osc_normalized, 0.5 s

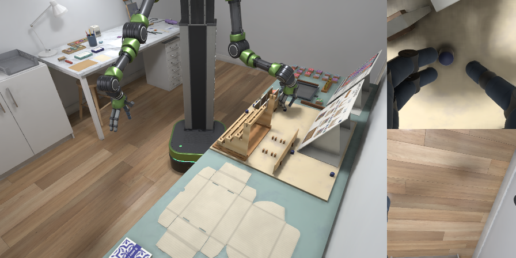R 691 -326 137, 19 -3 -98, 96 -22 19, 126, tips 0 -75 146, 12 74 147, -12 74 147. L 339 574 51, 0 0 -100, -50 87 0, 29, tips 0 24 146, 12 -22 147, -12 -22 147. Base. Camera 1711 167 914, -78 -10 -61, -10 99 -3

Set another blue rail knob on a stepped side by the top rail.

[0.000, 0.000, 0.000, 0.000, 0.000, 0.000, -1.00, 0.000, 0.000, 0.000, 0.000, 0.000, 0.000, 0.000, 0.000, 0.000, -0.004, 0.002, -0.085, 0.000, 0.000, 0.000, 0.53, 0.000, 0.000, 0.000, 0.000, 0.000, 0.000, 0.000, -0.006, 0.001, 0.000, 0.000, 0.000]
